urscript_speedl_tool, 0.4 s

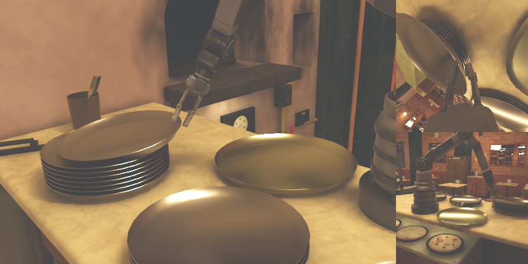R -55 293 940, -49 87 -9, 87 50 2, 18. Camera 420, -2 33 94, 100 5 0

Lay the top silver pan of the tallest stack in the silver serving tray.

speedl(in_tool([-0.017, -0.007, 0.008, 0.17, -0.03, -0.05]), a=5)
rq_move(205)
